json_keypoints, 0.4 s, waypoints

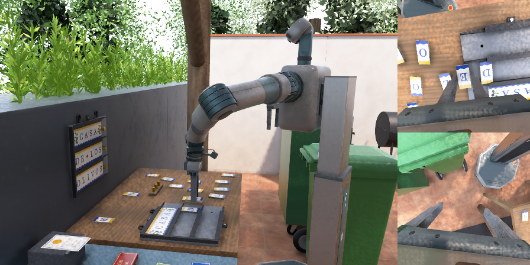R 345 -414 1037, 0 0 -100, 0 100 0, 128. L 343 472 842, 0 0 -100, -44 90 0, 37. Base. Camera -401 1556 1367, 55 -82 -18, -83 -56 1
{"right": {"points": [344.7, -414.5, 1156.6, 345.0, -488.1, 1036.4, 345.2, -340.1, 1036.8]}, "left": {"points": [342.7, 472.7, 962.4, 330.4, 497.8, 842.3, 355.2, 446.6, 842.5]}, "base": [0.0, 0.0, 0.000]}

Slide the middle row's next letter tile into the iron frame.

{"right": {"points": [344.9, -414.7, 1156.4, 345.1, -488.3, 1036.2, 345.3, -340.3, 1036.7]}, "left": {"points": [341.8, 480.7, 960.0, 331.6, 502.0, 840.0, 352.0, 459.7, 839.9]}, "base": [-0.1, 0.1, 0.000]}
